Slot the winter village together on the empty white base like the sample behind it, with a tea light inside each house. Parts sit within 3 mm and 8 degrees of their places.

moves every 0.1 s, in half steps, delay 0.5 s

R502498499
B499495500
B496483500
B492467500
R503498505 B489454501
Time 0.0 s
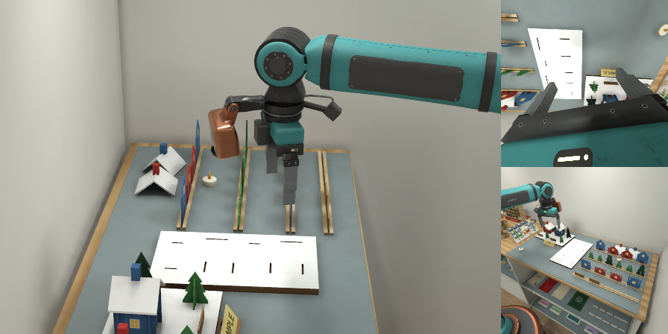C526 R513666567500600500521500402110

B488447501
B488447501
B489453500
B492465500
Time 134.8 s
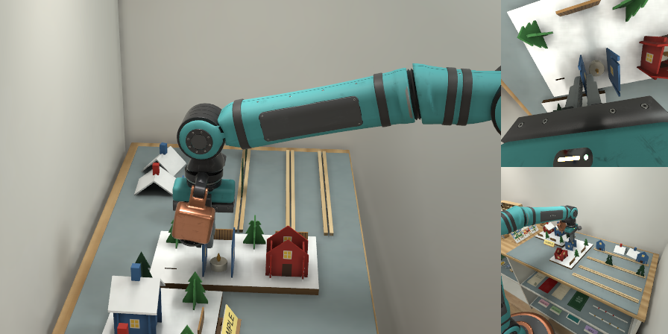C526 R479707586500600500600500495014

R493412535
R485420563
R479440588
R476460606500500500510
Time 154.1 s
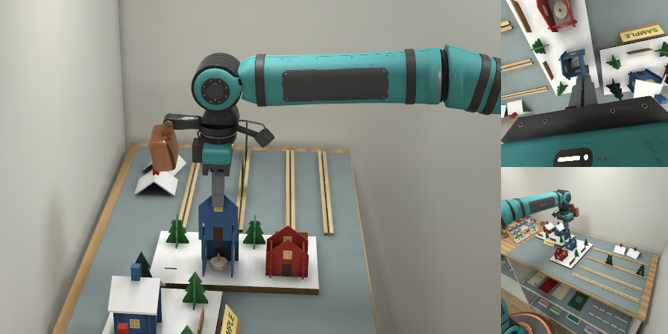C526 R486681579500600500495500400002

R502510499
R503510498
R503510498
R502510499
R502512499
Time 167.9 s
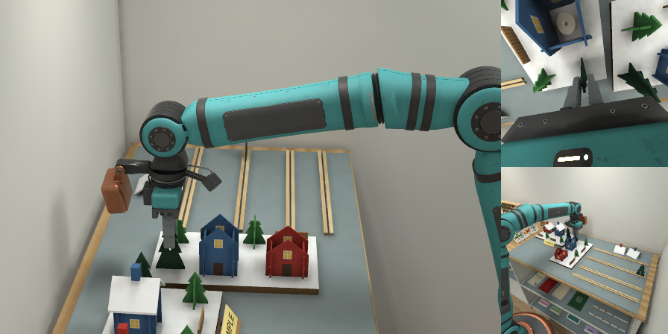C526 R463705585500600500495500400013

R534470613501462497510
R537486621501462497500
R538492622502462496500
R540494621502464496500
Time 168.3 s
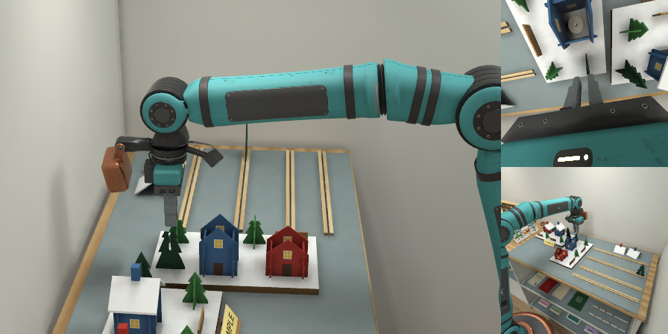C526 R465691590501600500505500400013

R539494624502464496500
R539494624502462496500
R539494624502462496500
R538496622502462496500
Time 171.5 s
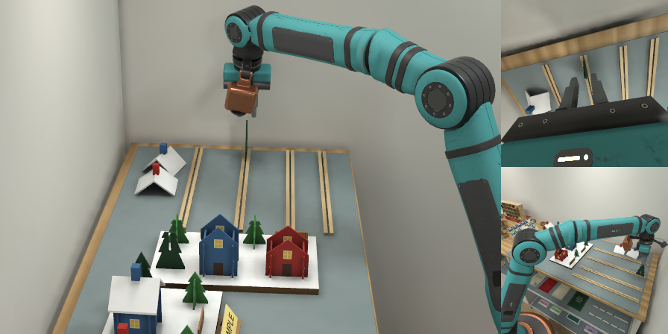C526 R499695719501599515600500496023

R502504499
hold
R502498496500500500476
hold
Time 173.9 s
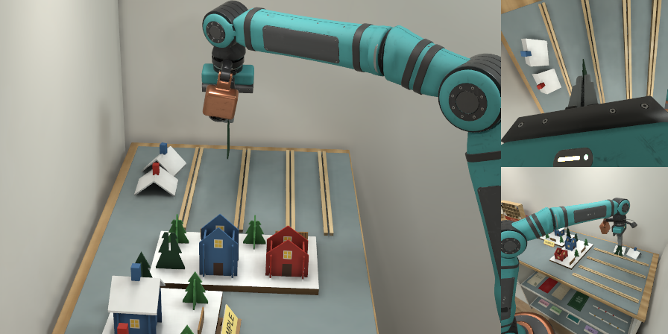C526 R487681674501599516600500495002

R466478373
R469476373
R469476373
R467478374
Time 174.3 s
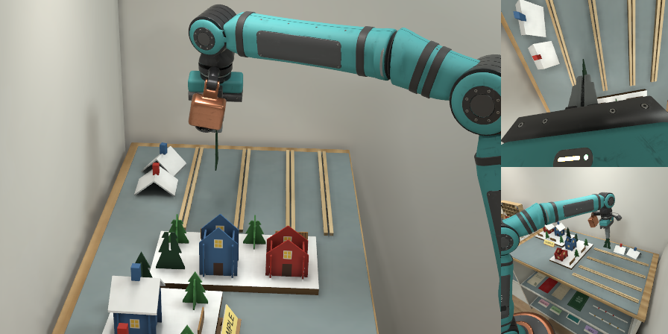C526 R481678652501599516600500495002

R466480373
R466480373
R466480373
R466482373
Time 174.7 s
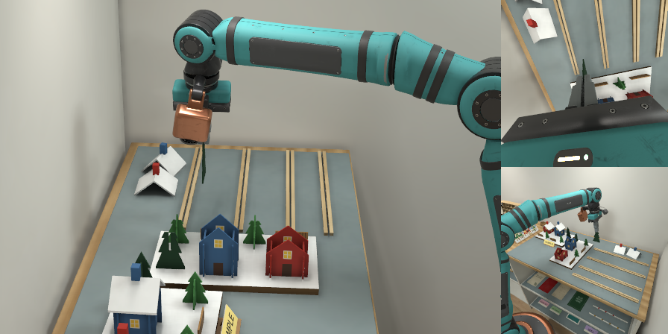C526 R475674630501599516600500495002

R468486376
R472504390
R479520409
R489536444
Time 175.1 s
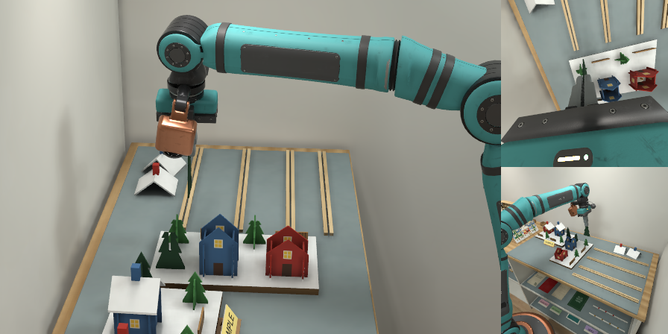C526 R469671608501599516600500495002

R494538471
R499528491
hold
hold
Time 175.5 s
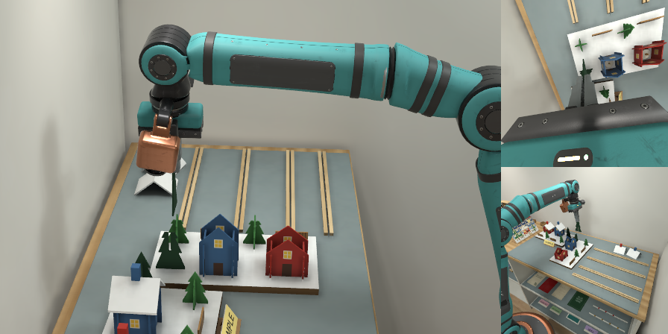C526 R464671588501599516600500495002

hold
hold
R502502499
R502506499
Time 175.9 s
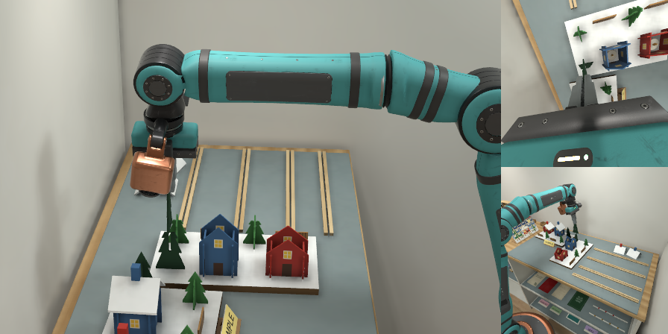C526 R463677584501599515600500495002

R502510499
R502510499
R502510499
R502510499
R503510498
R503512498
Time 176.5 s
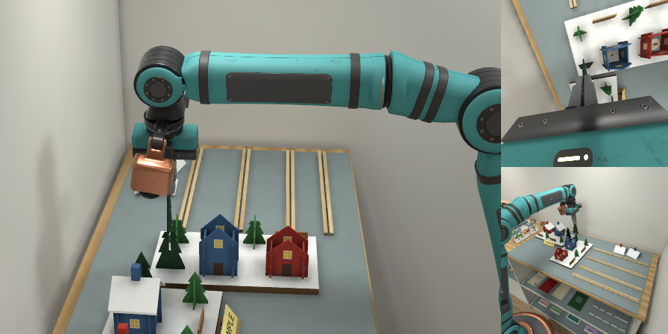C526 R463678585501599515600500495002

R503512498
R502512499
R502510499
R502510499
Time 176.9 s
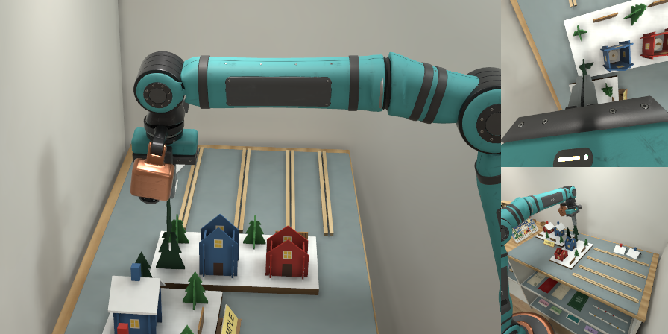C526 R463680585501599515600500495002

R502510499
R503510501
R503510501
R503512498
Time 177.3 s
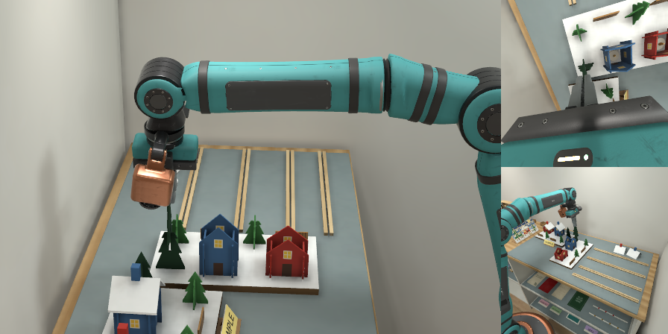C526 R463683585501599515600500495002

R503512498
R503512498
R502510499
R502510499
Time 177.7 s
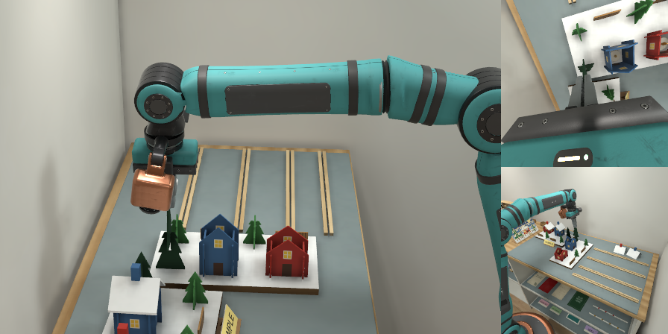C526 R463685585501599515600500495002

R502510499
R502510499
R502510499
R502512499
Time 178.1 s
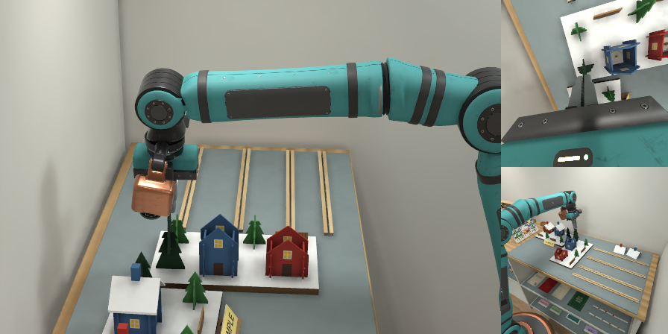C526 R463688585501599515600500495002

R503512498
R503512498
R503510498
R502510499
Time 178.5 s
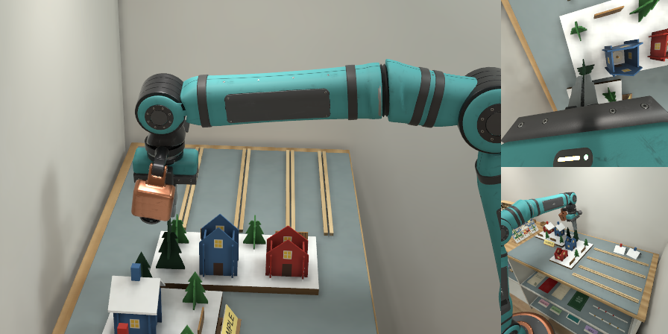C526 R463690585501599515600500495002

R502510499
R502512499
R502512499
R502512499
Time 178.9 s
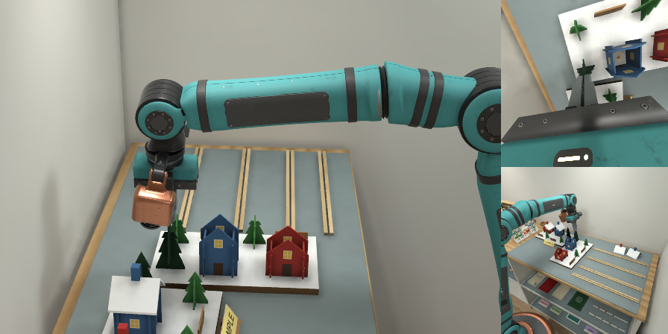C526 R463693585501599515600500495002

R502510499
R502510499
R503510498
R503510498
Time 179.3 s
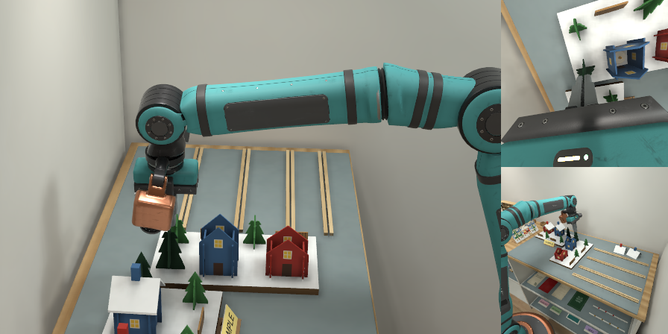C526 R463695585501599515600500495002

R503506498
R502502499
hold
hold
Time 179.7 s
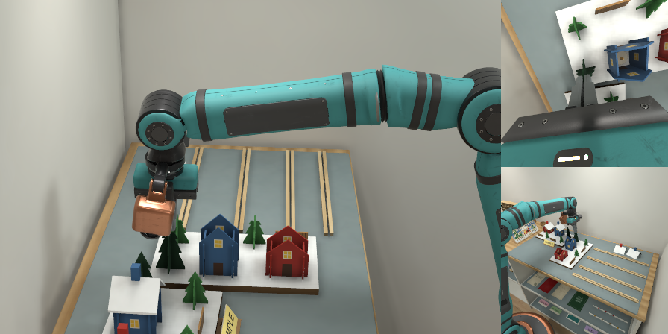C526 R463697585501599515600500495002

R502500499500500500512
hold
hold
hold
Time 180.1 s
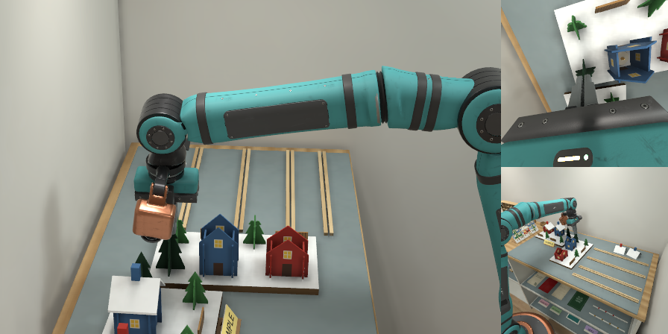C526 R463698585501599515600500495002

R502482499
R502458499
R501436513498502501500
R498422543498504501500
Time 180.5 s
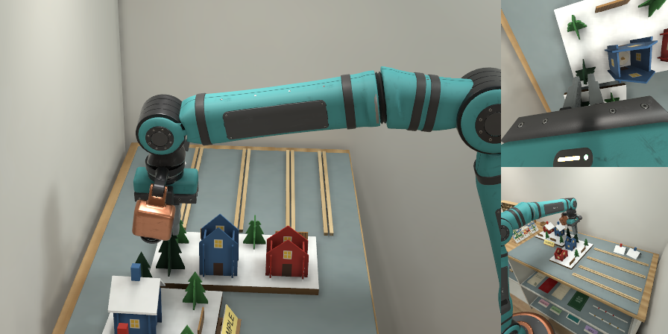C526 R463699585501599515600500495014

R495434576497506502500
R491458604496508500500
R489486620496508500524
R487502628497510499500
R490508628498508501500
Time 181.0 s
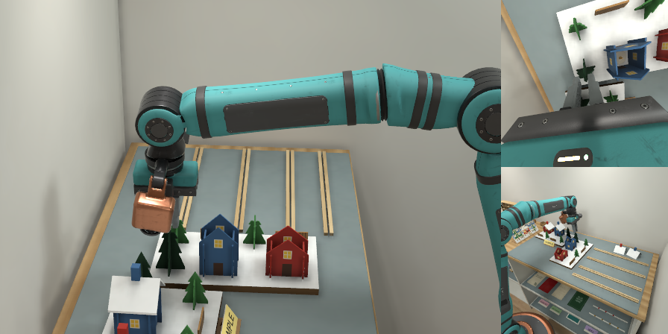C526 R463692586501599514600500495014

R490508628498508501500
R490508628497508502500
R489508627497508502500
R489510627496508500500
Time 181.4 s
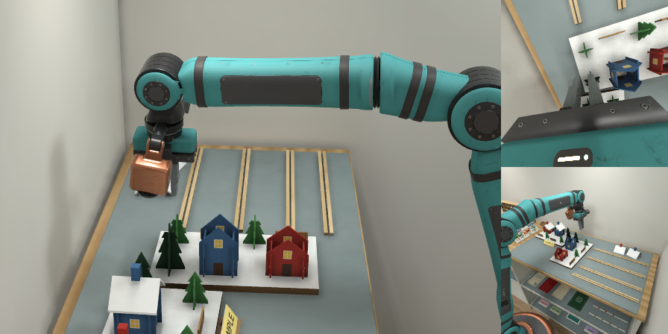C526 R460686604501599511600500491028

R489510627497508499500
R489510627498510501500
R487510628498510501500
R489508627498508501500
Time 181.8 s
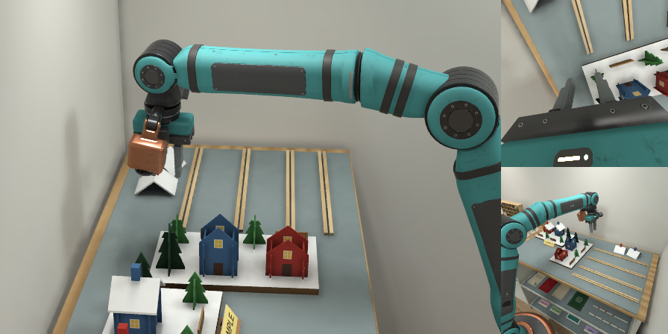C526 R458687627501600509599500485038

R489508627497508502500
R489510627497508502500
R489510627497508502500
R489512627498508501500
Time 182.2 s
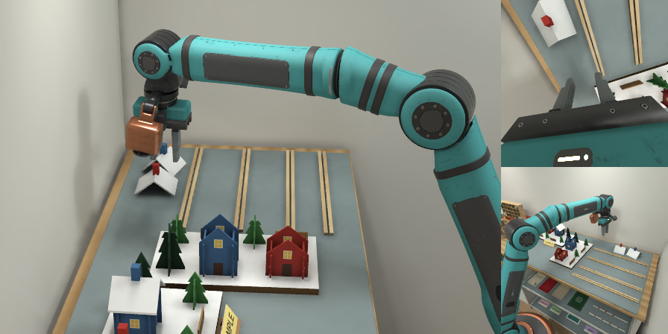C526 R455690649501600507598500480038

R489514627498508501500
R490520617498508501500
R492532597497508502500
R495540569497508502500
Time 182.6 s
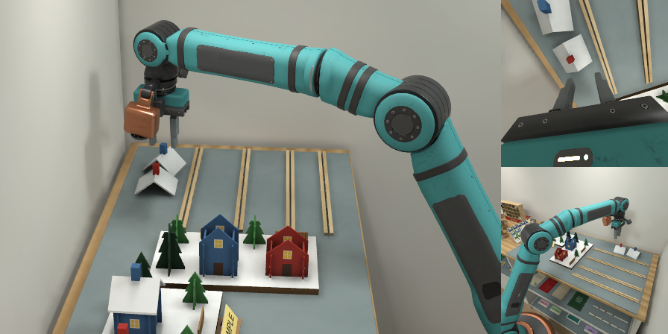C526 R452692672501600504597500475038

R498542539498508501500
R501534516
R501518502500502500500
hold
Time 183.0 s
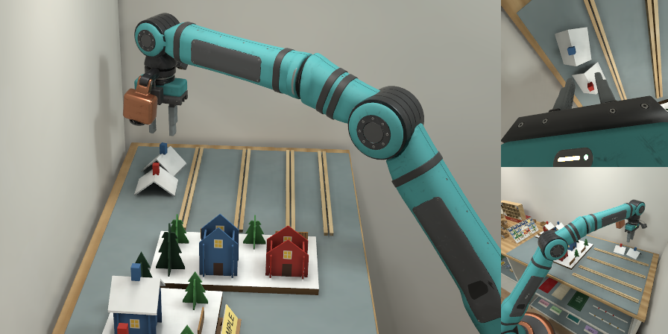C526 R450695693500600502596500470038

R502498499
hold
hold
R504512500500502500500
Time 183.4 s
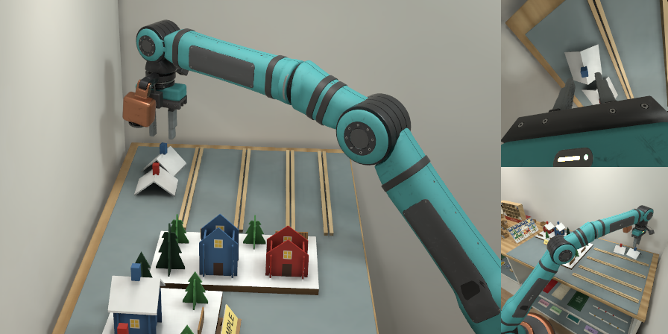C526 R449703701500600500594500467038

R504526500
R504536500
R503532498
R503522498
R503512498
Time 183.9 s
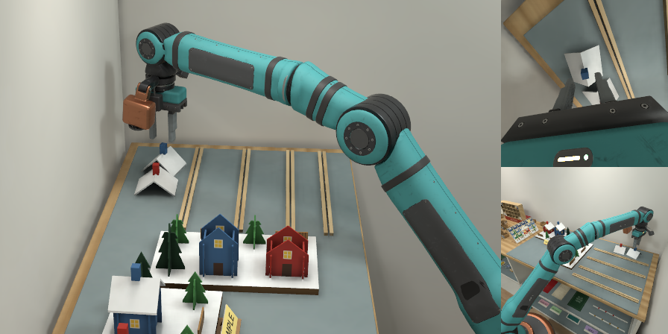C526 R449703701500600500594500467038

hold
R502498499
hold
R502496499500500500469
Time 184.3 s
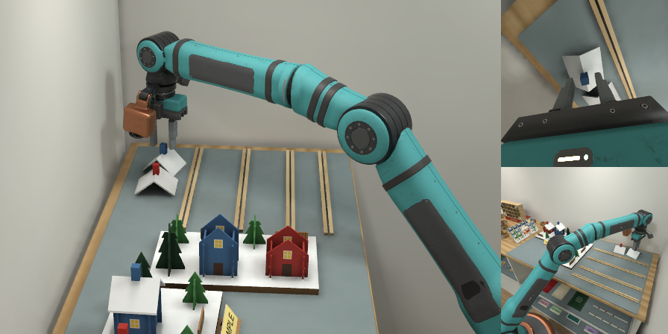C526 R449709701500600500594500466038

hold
hold
hold
R502476499
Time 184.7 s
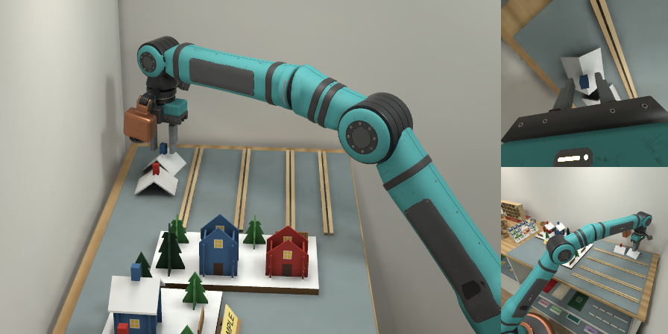C526 R449711701500600500594500466038

R502442499
R507412484
R514400461501496502500
R524410431501492502500
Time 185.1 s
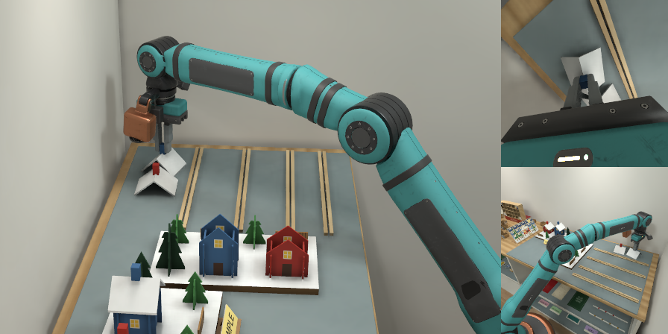C526 R449711701500600500594500466013

R531430406500490500500
R537454388500492500500
R539470380500492500500
R539476377500492500500
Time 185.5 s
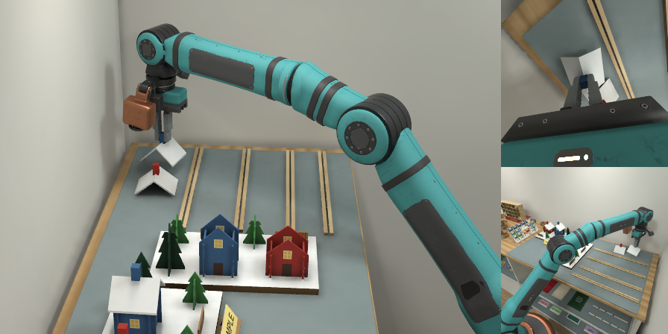C526 R450699699500600500594500466013

R540478379498492501500
R540478379497492499500
R540478379498492501500
R539476377500492500500
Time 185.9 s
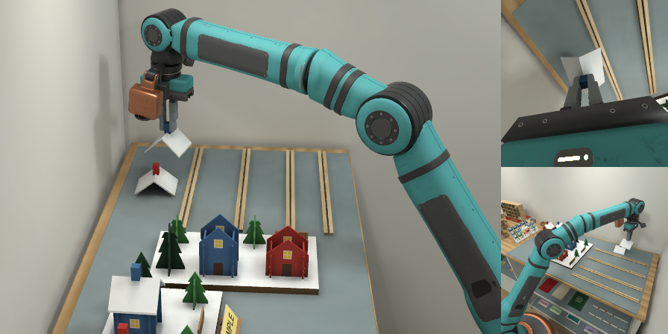C526 R455690681500600501596500471013

R539478377500492500500
R539478377500490500500
R539478377497490499500
R540478379497492499500
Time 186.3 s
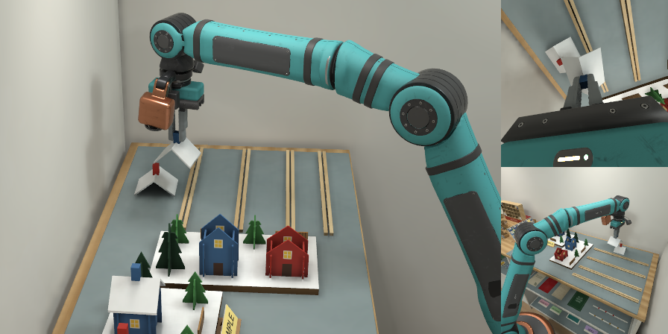C526 R462687660500600500597500476013

R540478379498492501500
R539478377500492500500
R539476377500492500500
R538478378500492500500
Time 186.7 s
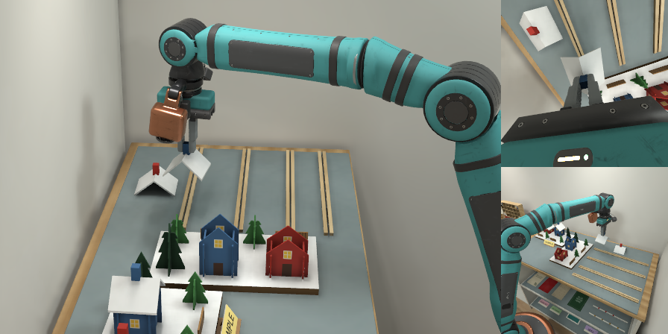C526 R469683639500600501598500482013

R539480380498492501500
R540484379498490501500
R539492377498490501500
R535512394499492498500
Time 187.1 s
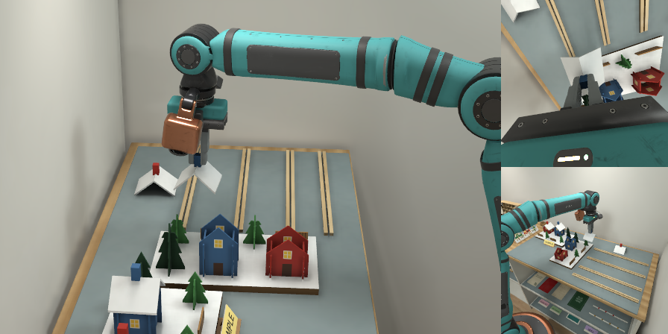C526 R476680617500600501599500487013

R526538423499494498500
R515552456499496498500
R507554481
R503540493498498501500
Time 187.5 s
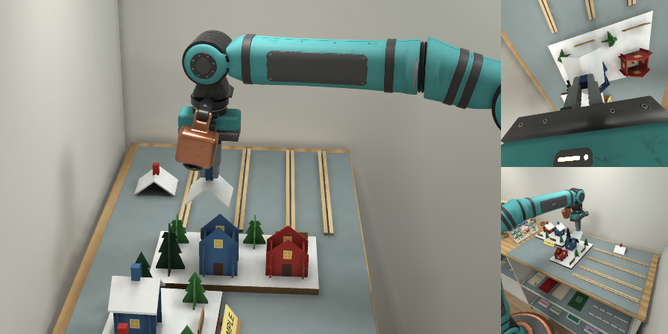C526 R483678596499600500600501492013

hold
hold
hold
R502498499
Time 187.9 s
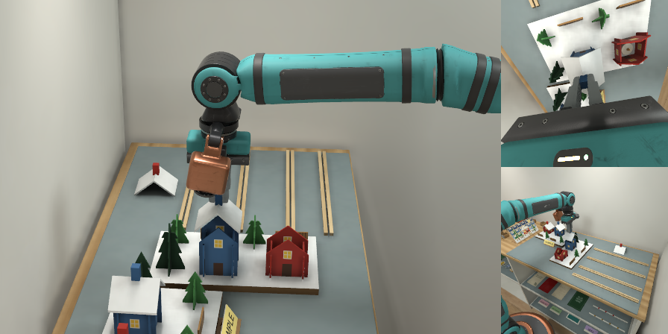C526 R486685586500600500600500495013

R502502499
R502506499
R502508499
R502508499
R502508499
